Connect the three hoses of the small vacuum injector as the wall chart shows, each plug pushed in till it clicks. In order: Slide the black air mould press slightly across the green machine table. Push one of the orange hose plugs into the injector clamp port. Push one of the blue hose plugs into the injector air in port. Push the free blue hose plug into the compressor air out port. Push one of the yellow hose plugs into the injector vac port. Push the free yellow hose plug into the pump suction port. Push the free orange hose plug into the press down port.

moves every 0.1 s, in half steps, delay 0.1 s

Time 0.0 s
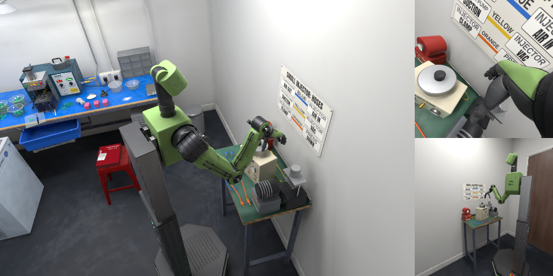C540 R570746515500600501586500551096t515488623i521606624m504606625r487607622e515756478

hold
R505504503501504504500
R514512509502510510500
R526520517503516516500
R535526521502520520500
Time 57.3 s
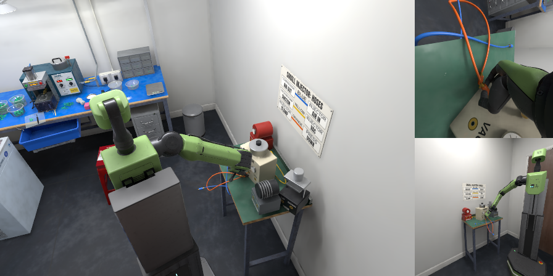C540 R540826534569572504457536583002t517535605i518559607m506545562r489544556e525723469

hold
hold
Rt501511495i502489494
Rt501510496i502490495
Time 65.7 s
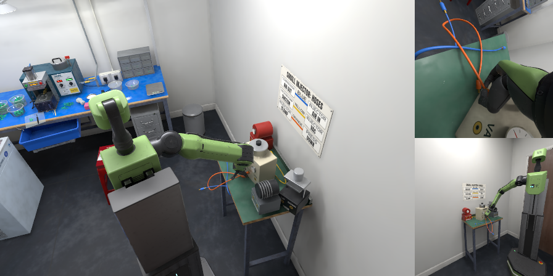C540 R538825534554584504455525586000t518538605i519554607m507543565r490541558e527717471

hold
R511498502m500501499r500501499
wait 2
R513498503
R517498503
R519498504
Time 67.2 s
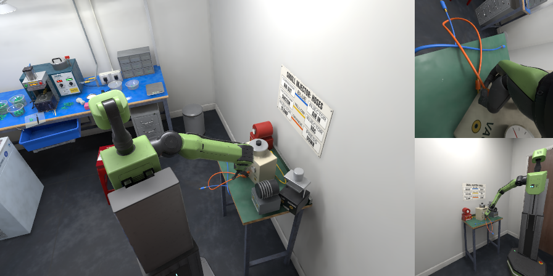C540 R539825534554584505454524586000t518538605i519554607m507545563r490543556e527718471

R513496501500502498500
hold
hold
hold
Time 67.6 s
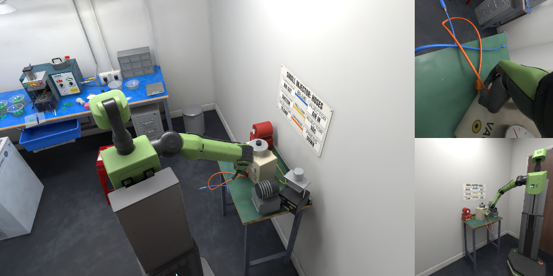C540 R539825534554584505455524586000t518538605i519554607m507545563r490543556e527718471

hold
hold
hold
hold
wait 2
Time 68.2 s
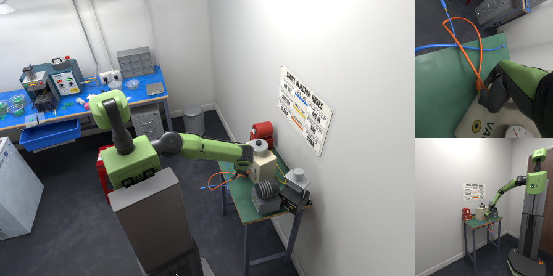C540 R539825534554584505455524586000t518538605i519554607m507545563r490543556e527718471

hold
hold
hold
hold
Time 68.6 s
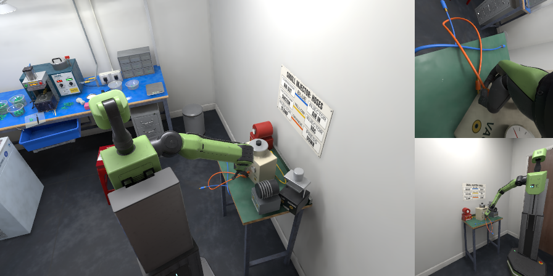C540 R539825534554584505455524586000t518538605i519554607m507545563r490543556e527718471

R506498501500500498500
R502498498
R500498498
R497498497
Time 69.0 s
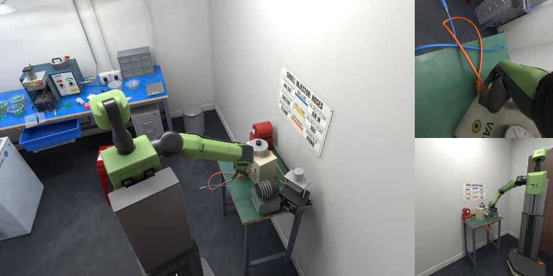C540 R539825534555584504455525586000t518538605i519554607m507545563r490543556e528717471

R497498497500500500500
hold
Rt503522485i505478483
hold
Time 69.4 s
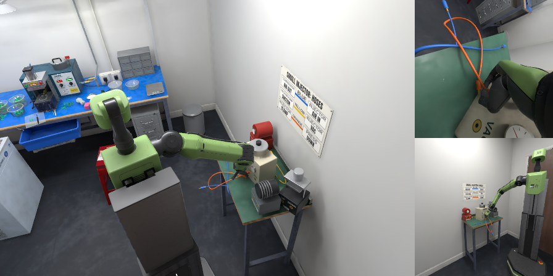C540 R539825534555584504455525586000t518538605i519554608m507545563r490543556e528717471

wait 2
R500498500t503521486i505478484
Rt502514492i503485489m500499502r500500502
Rt500500498i500500497m500500506r500498506
Rt500490501i499511500m500499510r500498507
Rt500489501i498513500m500499508r500499506
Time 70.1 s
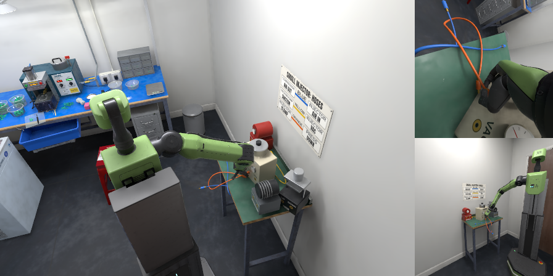C540 R539825534555584504455525586000t518538605i519556607m507544566r490542558e528717471

Rt500488503i498512501r500499505
Rt500495501i499505500m500500502
Rt500499500i500501500
R498498502500500498500i500498500
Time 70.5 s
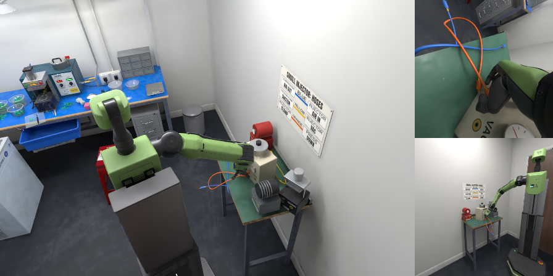C540 R539825534555584504455525586016t518525607i517569608m507543574r490540566e528717471

R497486503498498492500
R493472506495496487500i500499500
R491466506494496483500
R489468504494496483500
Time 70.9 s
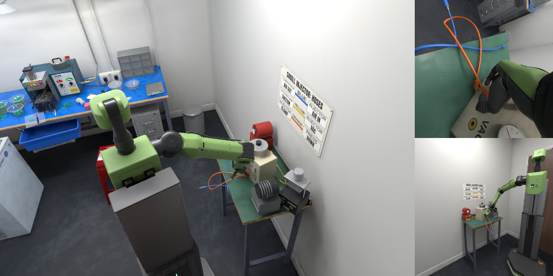C540 R539822535559581504455529585015t518526606i517568608m507544574r490540566e528714473

R492480502
R498492498499500496500
hold
hold
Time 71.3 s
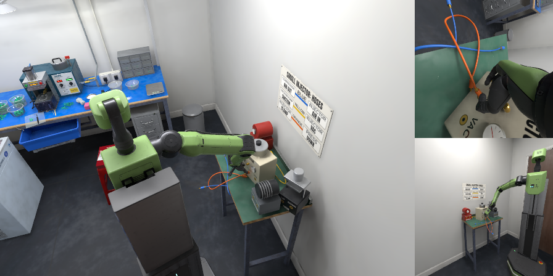C540 R537817535565576503456534583014t518526606i517568608m507544574r490540566e529709477

hold
hold
hold
R502510498500500502500t499501500i500498500
R503518495503500505500t500504499i501496499m500500498r500501498
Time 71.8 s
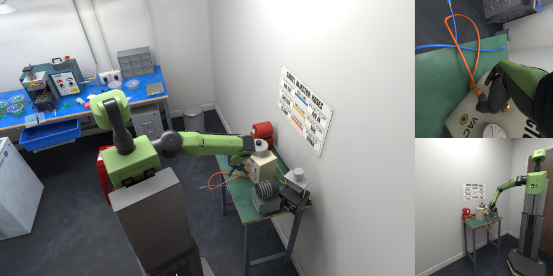C540 R537817535565576503456534583014t518526606i517568608m507544574r490540566e529709477

R503524495504502507500t500501500i500498500m499500500r500501500
R501524496503502505500i500501500
R498524492501500506500m500500501r500500501
R497522495501500506500
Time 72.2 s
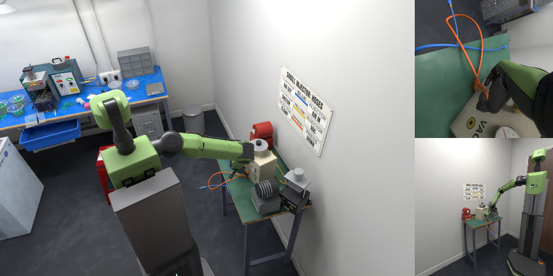C540 R538823534562579504456531584012t517528606i518566608m506544574r490541566e528715472

R499514496
hold
hold
hold
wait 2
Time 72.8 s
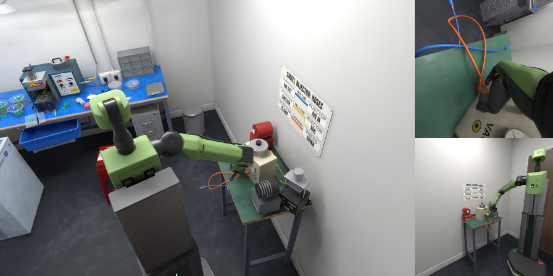C540 R538825533560580504455529584013t517527606i517567608m506544574r490541566e527719470

hold
R498502502500500502500
R497506505502500502500t500504500i500496500
Rt500505500i500495500
hold
Ri500495500
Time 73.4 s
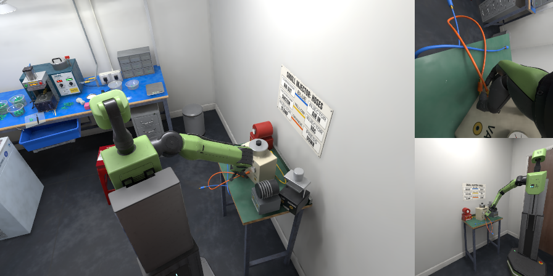C540 R537826534560580505455528585008t517530606i518564608m506544574r490541566e526720469

Rt500501500i501495500
Rt500501500i501495500
Rt500503500i501495500
Rt500503500i500495500
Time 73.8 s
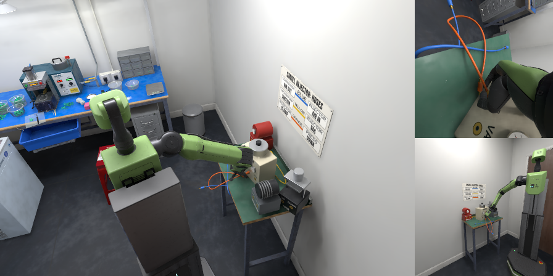C540 R537826534560580505455528585003t517533606i519558608m506544574r490541566e526720469

Rt500503500i500495500
Rt500499500i500495500
Rt500500499i500499499
Rt501508495i502492495m500500499r500500498
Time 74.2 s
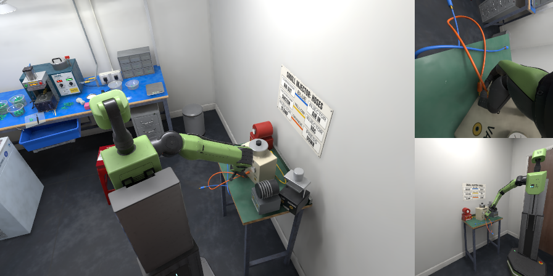C540 R537826534560580505455528585000t517534607i519554609m506543574r490541566e526720469

Rt502514493i503488492m500500497r500500497
Ri502489493
Ri502489493m500500497r500500497
Rt502515492i503487492m500500497r500500497
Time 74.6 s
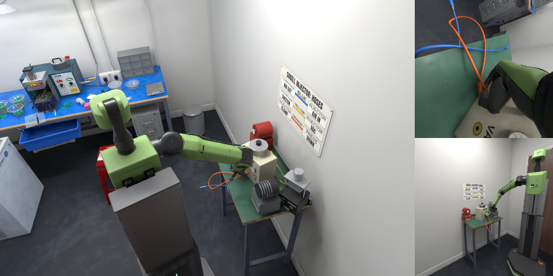C540 R537826534560580505455528585000t517535606i519553607m507544571r490541564e526720469

Rt502517490i503485490m500500497
R502496502t503519489i504483489m500500497r500501497
R506494501t503521487i504481487m500500497
R511492502t504523485i505480485m500500497r500501497
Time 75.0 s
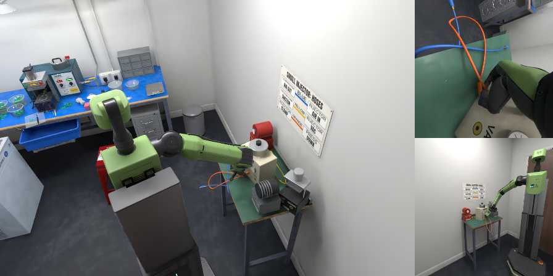C540 R537826534560580505455528585000t517536605i519552607m507544568r490541560e527720469

R513492501m500500497
R513494501t503523486r500501498
Ri504481487m500501498r500501498
R511496502
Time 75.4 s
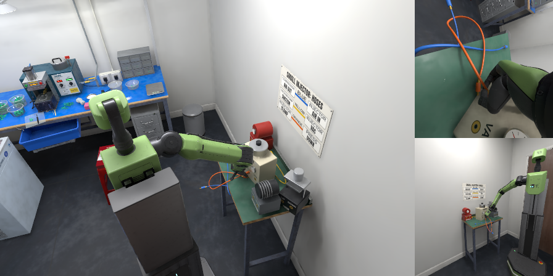C540 R538825534559580505455528585000t518536604i519552605m507544564r490542557e527719470

hold
hold
R513494503
R515494505
R518494506
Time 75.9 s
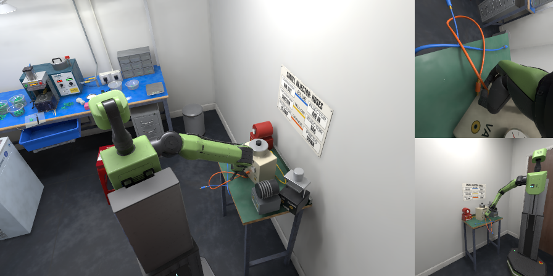C540 R538825534559580505455528585000t518536604i520552606m507545563r490543556e527719470

R520494506
hold
R518492506
R518494506500500500500
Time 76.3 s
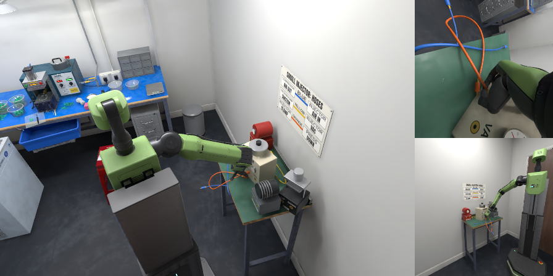C540 R538825535559580505455528585000t518536604i520552605m507545563r490543556e527720470

hold
R517496505
hold
R517494503
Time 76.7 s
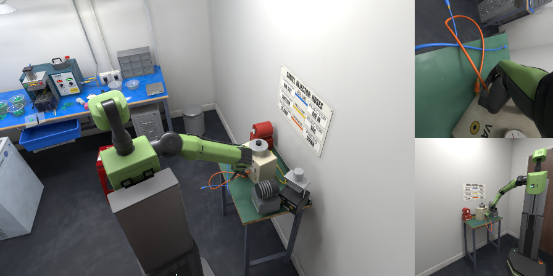C540 R538825535559580506455527585000t518536604i520552605m507545563r490543556e526720470

R517492503498500500500
hold
hold
hold
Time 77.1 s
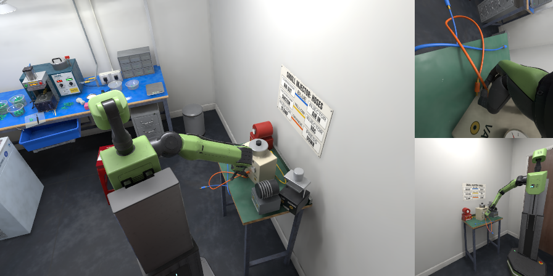C540 R538825535559580506455527585000t518536604i520552605m507545563r490543556e527720470

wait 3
R516492501
R518492500498500498500
R520492500
R521492502
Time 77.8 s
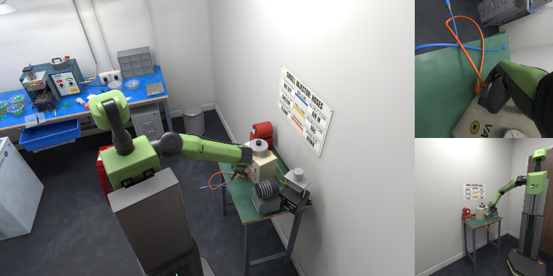C540 R538825535559580505455528585000t518536604i520552605m507545563r490543556e527719470

R519490502
R519490504
R518492506500500500500
R516494509
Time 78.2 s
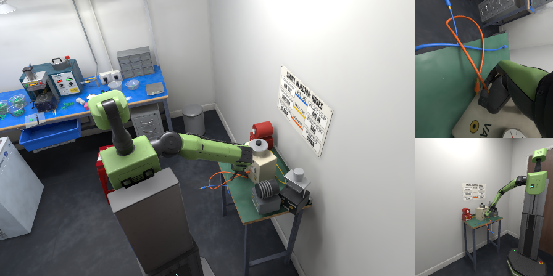C540 R538824535560580505455528585000t518536604i520552605m507545563r490543556e527719470

R516496509500500502500
R518498506
R519498504
R521496502498500498500
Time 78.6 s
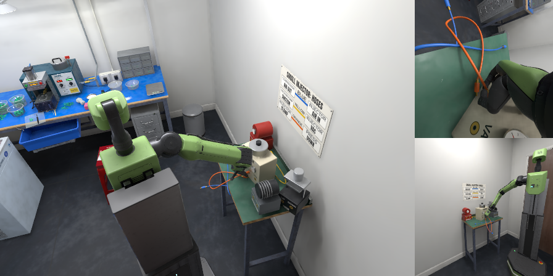C540 R538825535559581506455527585000t518536604i520551605m507545563r490543556e526720470

R520496500
R520494500
R519490502
hold
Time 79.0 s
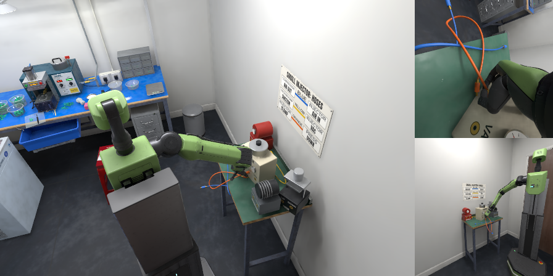C540 R538825535559580506455527585000t518536604i520552605m507545563r490543556e526720470

R519492502
hold
hold
hold
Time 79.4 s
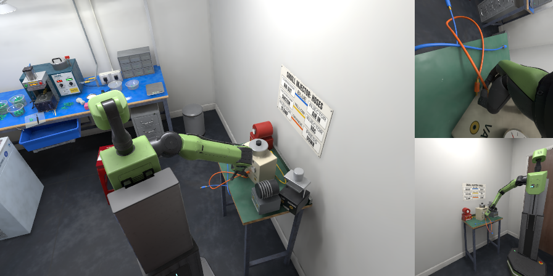C540 R538825535559580505455527585000t518536604i520552605m507545563r490543556e527720470

R517494503
R516494501
R520494500498500500500
R524494497
R522492499498500498500
R521490502
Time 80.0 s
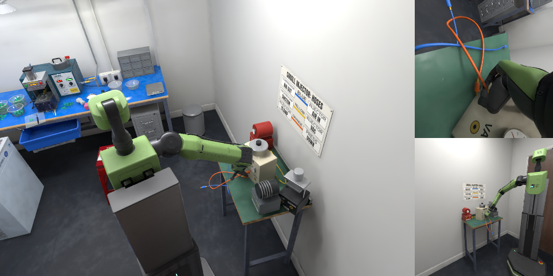C540 R538825535559581505455527585000t518537604i520552605m507545563r490543556e527719470

R520490506
R518492508500500500500
R518494508
R518498508500500502500
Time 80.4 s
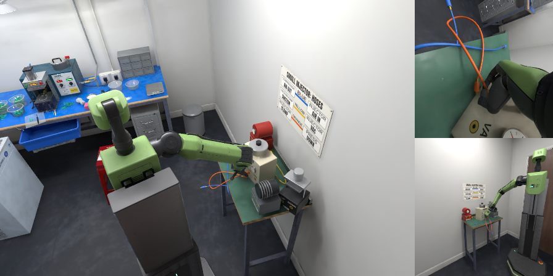C540 R538824535559580505455528585000t519536604i520552605m507545563r490543556e527719470

R520500506
R519500504
R522498499t502522488
R522496497
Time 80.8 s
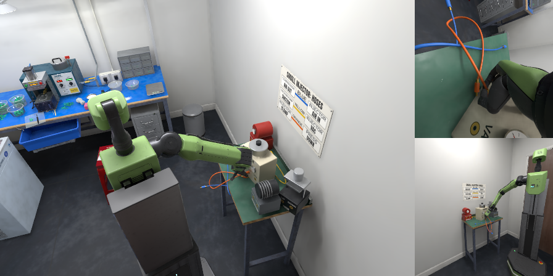C540 R538825535559581506455526585000t519536604i520551604m507545563r490543556e526721470

R522494499498500498500
R521492502
R519492502
R519492502
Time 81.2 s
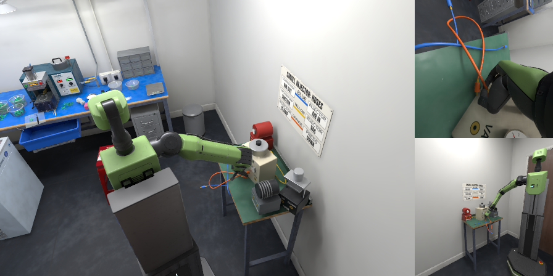C540 R539825535559580506455527585000t519536604i520551604m507545563r490543556e526720470

hold
hold
hold
R518494500
Ri504482489
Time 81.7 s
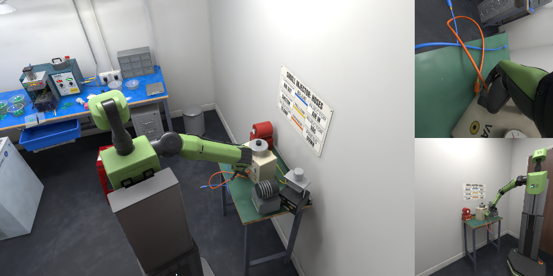C540 R539825535559580506455527585000t519536604i520551604m507545563r490543556e526720470

R522494497498500498500
R525494495
R524492497
R523488501
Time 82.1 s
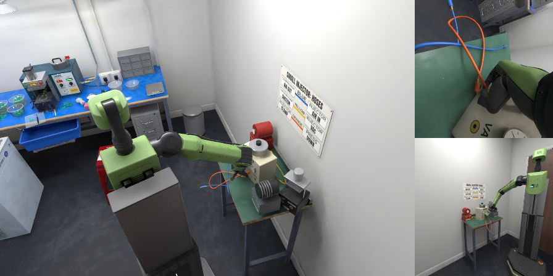C540 R539825535559580505455528585000t519537604i520551604m507545563r490543556e527719470

R520488506
R518490508t502522487
R518494508500500502500
R518498508500500502500
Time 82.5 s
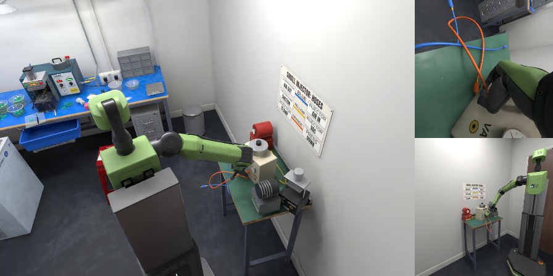C540 R539825535560580506455528585000t520536604i520551604m507545563r490543556e527719470

R520500506
R521500502
R522500497
R522498495
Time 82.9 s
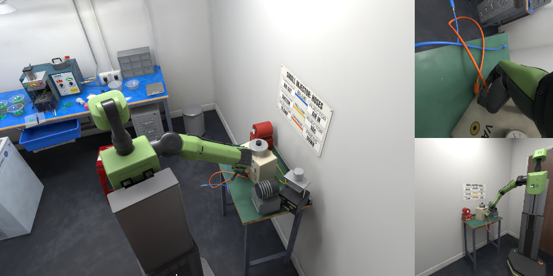C540 R539826535559580506454527585000t520537603i520550603m507545563r490543556e526721470

R520492498t501521489i504483492
R518490500
Ri504483491
hold
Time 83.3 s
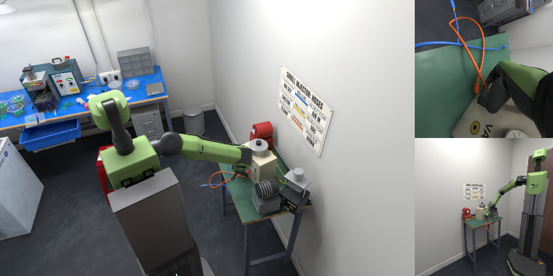C540 R539825535559581506454527585000t520537604i520550603m507545563r490543556e526720470

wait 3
R516494501
R513494501
R510496500
R506498501t501522488
R504498501
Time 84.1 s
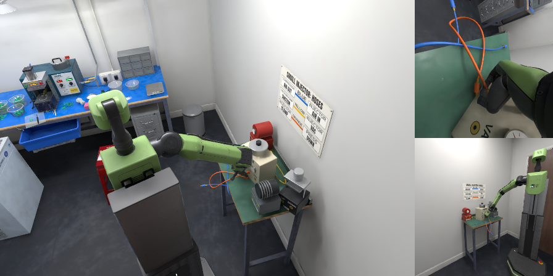C540 R539825535559580506455527585000t520537604i520550604m507545563r490543556e526720470

R502498500t501521488
Rt500515493i502490495m500500502r500499502
Rt498501499i499505501m500500504r500499505
Rt498490501i498518502m500498508r500498509
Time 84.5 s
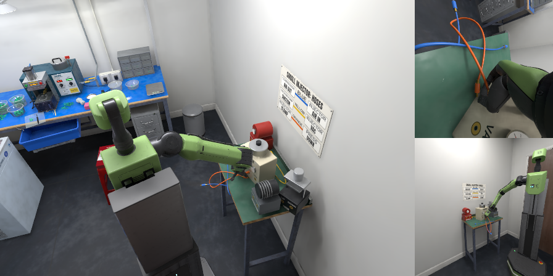C540 R539826535559580506455527585000t520539604i520548605m507545563r490543556e526721469

Rt497486503i497518503m499499509r500498508
Rt497487502i498512502
hold
Rt500499500
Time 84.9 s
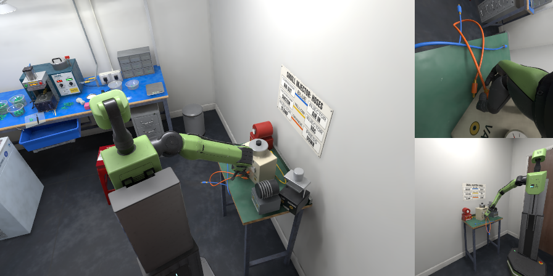C540 R539825535559581506455527585013t517527606i517566608m506543573r490540565e526720470

R500498500500500498500
R497486503498500492500
R493472506497498486500t500501500
R489466506494496483500
